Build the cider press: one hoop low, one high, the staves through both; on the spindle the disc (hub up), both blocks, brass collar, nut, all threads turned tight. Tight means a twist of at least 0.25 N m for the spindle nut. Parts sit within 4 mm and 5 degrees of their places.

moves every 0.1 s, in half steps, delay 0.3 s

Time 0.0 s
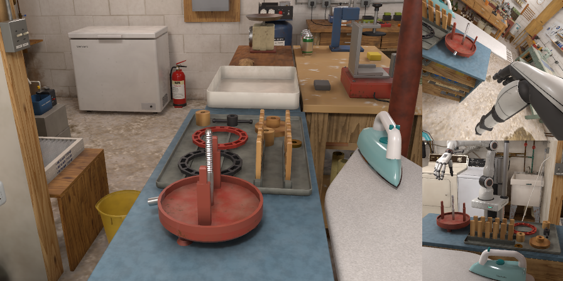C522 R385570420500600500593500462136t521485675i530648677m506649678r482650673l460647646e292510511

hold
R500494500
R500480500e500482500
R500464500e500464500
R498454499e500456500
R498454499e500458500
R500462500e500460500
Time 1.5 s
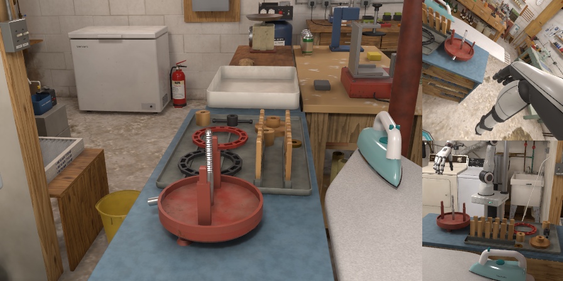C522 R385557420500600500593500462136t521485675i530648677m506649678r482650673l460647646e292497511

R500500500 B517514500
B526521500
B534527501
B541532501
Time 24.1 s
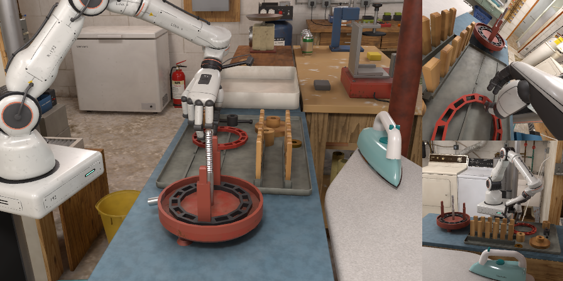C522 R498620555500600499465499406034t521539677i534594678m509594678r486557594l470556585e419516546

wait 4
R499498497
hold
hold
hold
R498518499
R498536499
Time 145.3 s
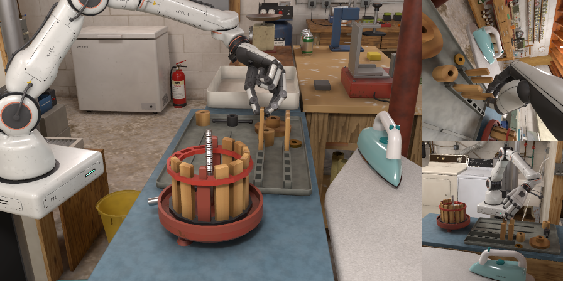C522 R537595543487579440598500480007t522551677i533579679m509580678r486560580l469560572e419515543

R461436447500496500500
R450454431500494500500
R444462421500494500500
R442462416500494500500
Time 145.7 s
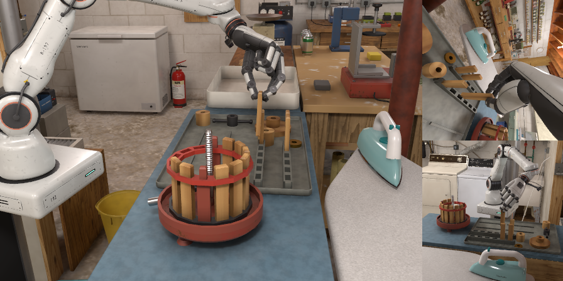C522 R534582539489579440598499481007t522551677i533579679m509580678r486560580l469560572e415511540

R440460415500494500500
R441462418500496500500
R441462418500496500500
R441462418502494501500
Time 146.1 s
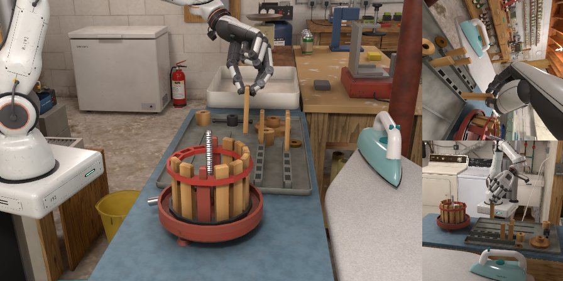C522 R521573519493579439599499487007t522551677i533579679m509580678r486560580l469560572e394500528

R441462418502494501500
R440462415500494500500
R443464419500496500500
R443462419499496502500
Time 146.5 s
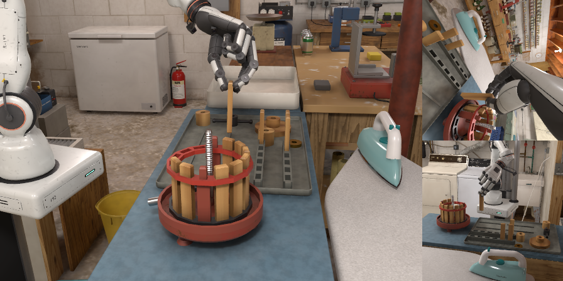C522 R510566503496580440600499491007t522551677i533579679m509580678r486560580l469560572e381497523

R441462418499494502500
R440462415500494500500
R440462415500494500500
R444464420500496500500
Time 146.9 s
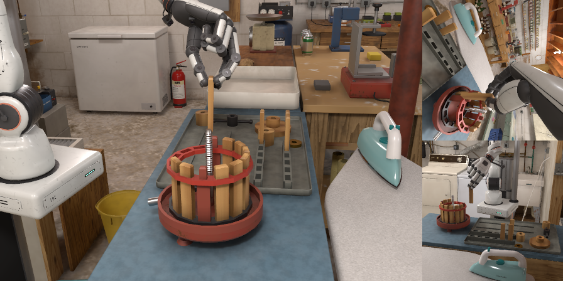C522 R497557483499580440600499497007t522551677i533579679m509580678r486560580l469560572e361496521

R445474422500496500500
R448488426500496500500
R460512442498496499500
R474534462
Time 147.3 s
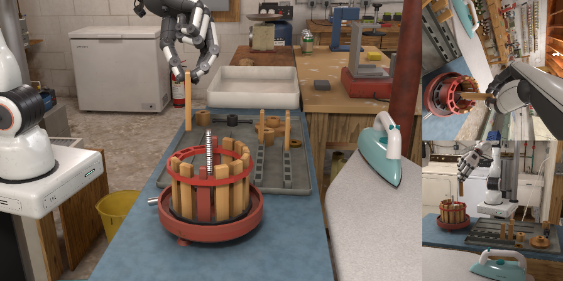C522 R485551465502581441600499501007t522551677i533579679m509580678r486560580l469560572e351498526

R485548480
R492548490499500502500
R497540497
R498528499
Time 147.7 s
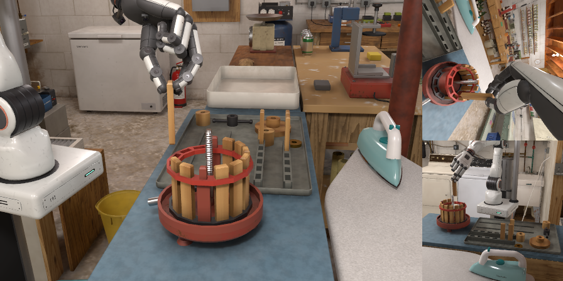C522 R479556455504580441600498503007t522551677i533579679m509580678r486560580l469560572e349499530

R500512500
hold
hold
hold
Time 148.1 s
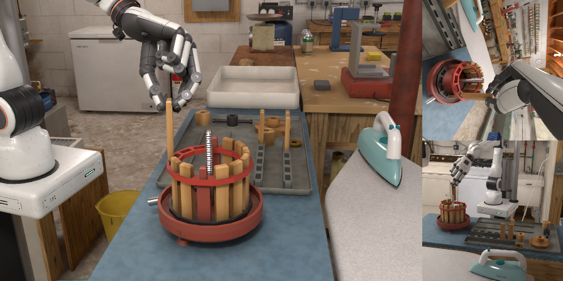C522 R479563455503580440600499504007t522551677i533579679m509580678r486560580l469560572e350499530

R498500499
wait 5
R500500500
hold
R500500500
hold
hold
R498502499499498497500
R496506498498496495500
R496514498
R498518499
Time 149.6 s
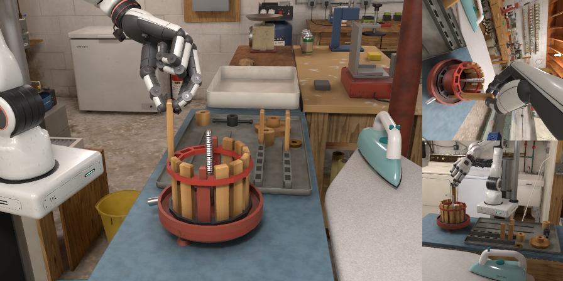C522 R479563455503580440600499504007t522551677i533579679m509580678r486560580l469560572e350499530

R500514500501500498500
hold
Ri499494498m499494497r499502499
hold
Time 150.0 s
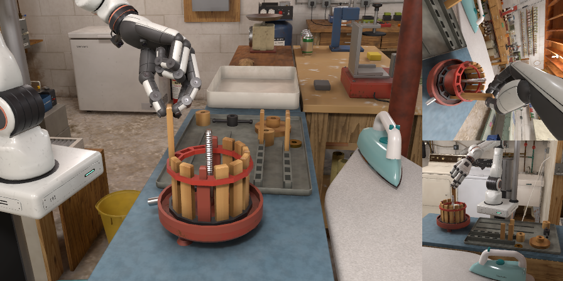C522 R479566455506580440600496505007t522551677i533579679m509580678r486560580l469560572e349499530

hold
R498520499
R498542499
R499558497
R501564498
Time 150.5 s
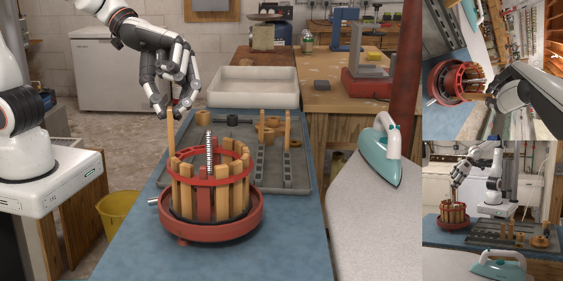C522 R479567455507580440600496505007t521551677i534579679m508580678r485561579l469560572e349499530

R498564499499500497500
R497562501
R497544501
R500524500
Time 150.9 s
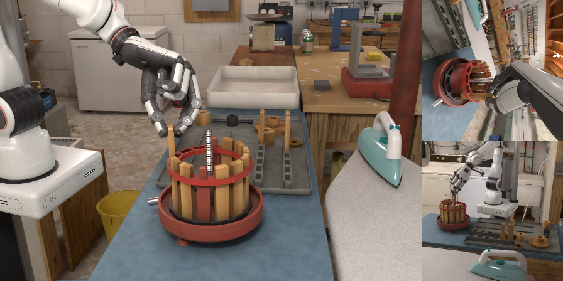C522 R479580455506580440600496505007t521551677i534579679m508580678r485561579l469560572e352498529

R500514500
R501512498t500508498i499495499m500495498
R499506497t500503499i500498499m500498499
R498502499t500499500i500501500m500501500l500500501
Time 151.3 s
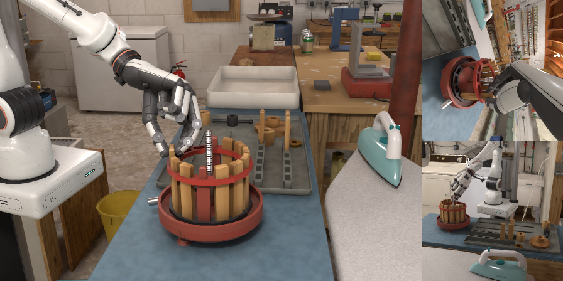C522 R479588455507580440600495505007t521551677i534579678m508580678r485561579l469560572e354498528

Ri500502500m500502500l500500501
Rt500499500i500502500m500502500l501500500
Rt500498500i500503500m500502500l501500500
Rt500494500i500507500m500505500r500499502l501499501
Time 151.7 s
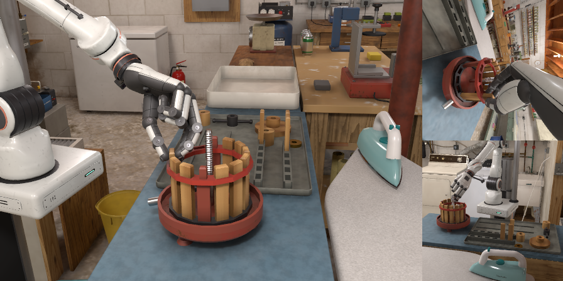C522 R479590455507580440600495505009t521549677i534579679m509581678r485561579l469560572e355498528

Rt500495500i500507500m500505500r500500505l500500504
Rt500498500m500504500r500498505l500498505
Rr500497509l501497508
Rr500498506
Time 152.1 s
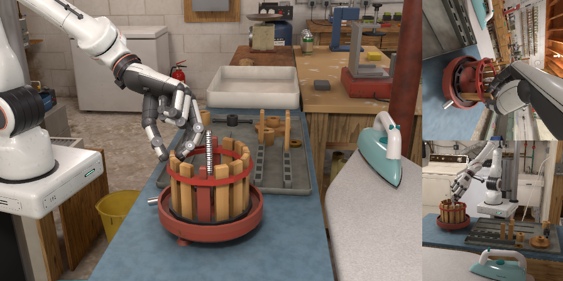C522 R479590455507580440600495505016t521546677i534584679m509584678r485561580l469559572e355498528

Rr500501505l501500504
Rr500500503l501500502
Rr500498504l501500502
Rr500499502
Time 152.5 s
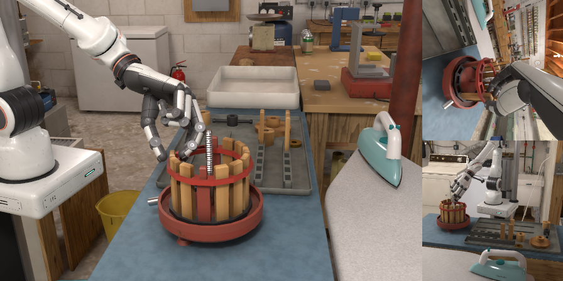C522 R479590455507580440600495505023t521544677i534588679m509588678r485558590l469556582e355498528

Rr500499501l501499501
hold
R498496499
R498474499
R500450500
R506434507
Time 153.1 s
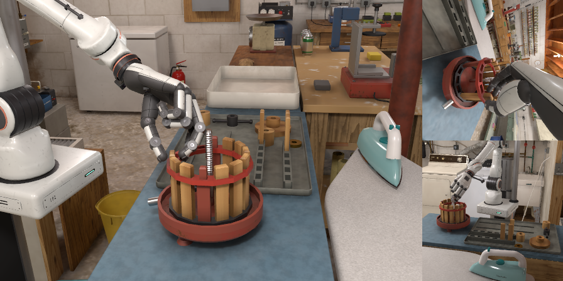C522 R479590455507580440600495505023t521544677i534588679m509588678r486557594l470555584e354498528

R512434517500502500500t500499500i500501500m500501500
R530452531500504500500
R545478545502504501500
R558500560501506503500
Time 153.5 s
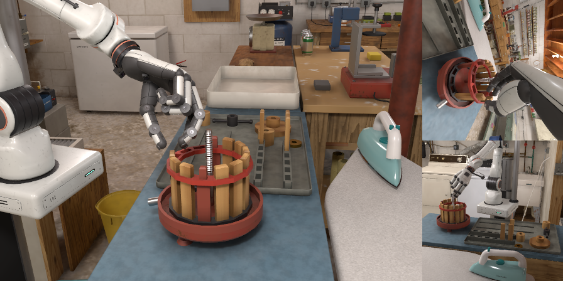C522 R480579456508580440600495505023t521544677i534588679m509588678r486557594l470555584e351499529

R567510570499506502500
R572514577498506499500
R572514577500506500500
R571514576500506500500
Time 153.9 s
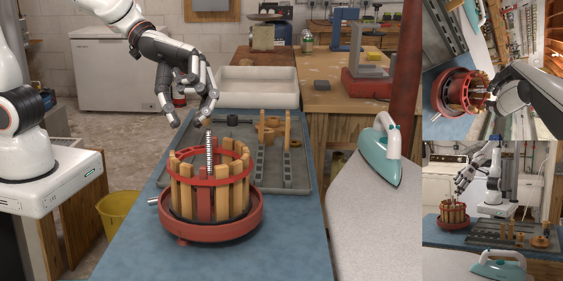C522 R490575467504580440600496501024t521543677i534589679m509589678r486557594l470555584e358497523

R571512576500506500500
R569512575500504500500
R569512575502504501500
R569514575500506500500
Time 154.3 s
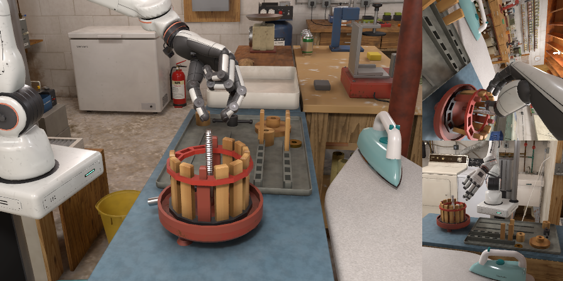C522 R505578484500579439600497495024t521543677i534589679m509589678r486557594l470555584e375496521

R570512574500506500500
R570512574500504500500
R569512575500504500500
R568512573500504500500
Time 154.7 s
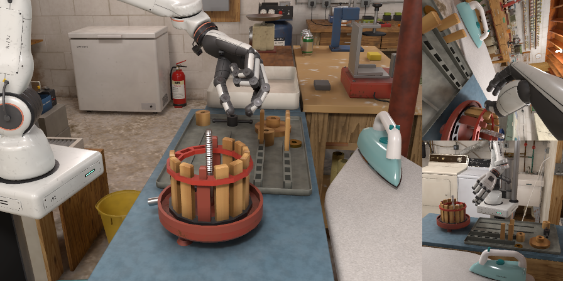C522 R520581501496579439599498490024t521543677i534589679m509589678r486557594l470555584e394499525

R568510573500506500500
R566512572500506500500
R569512575500504500500
R564510571500504500500
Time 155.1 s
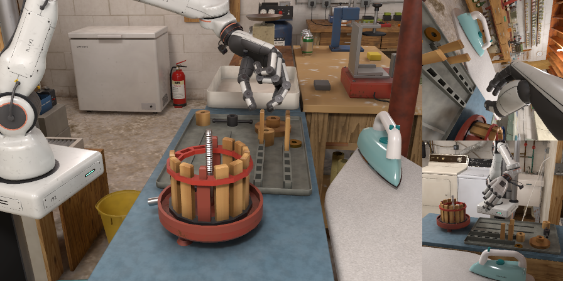C522 R534584516493579439599499486024t521543677i534589679m509589678r486557594l470555584e408505531

R559512564501504498500
R543522546501504498500
R523528526
R509526509
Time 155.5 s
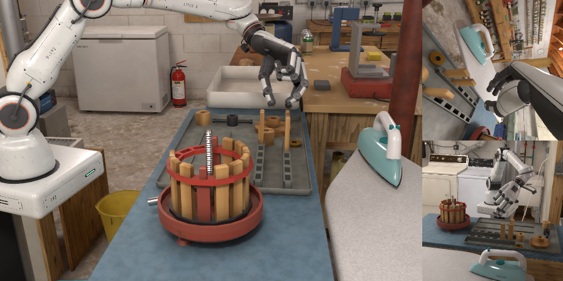C522 R550587535488579440598500481024t521543677i534589679m509589678r486557594l470555584e429522542

R502520501
R496512498
hold
hold
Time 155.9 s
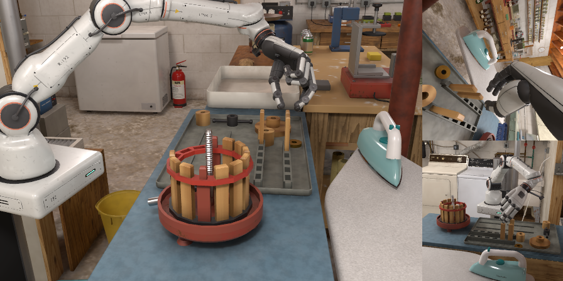C522 R555593540487579440598500479024t521543677i534589679m509589678r486557594l470555584e434528545

R498496499
hold
hold
hold
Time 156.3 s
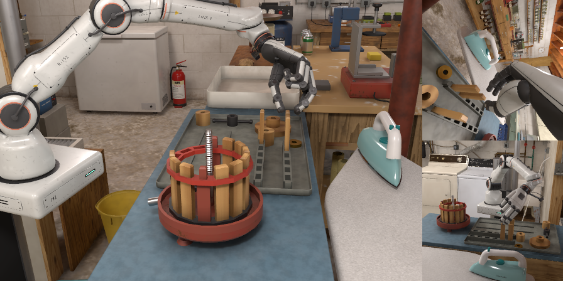C522 R555594540488579440598500480024t521543677i534589679m509589678r486557594l470555584e433528545

hold
hold
R495496498
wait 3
R496518498
R496538498
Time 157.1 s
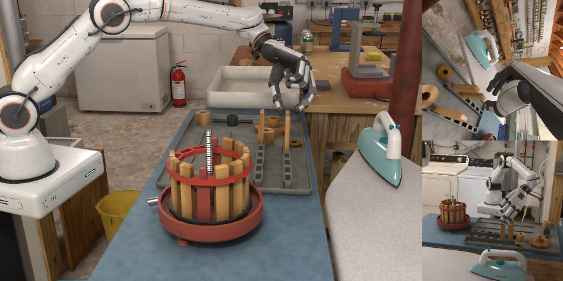C522 R555594540488579440598500480024t521543677i534589679m509589678r486557594l470555584e433527545

R496542498
R496530498
R496514498
hold
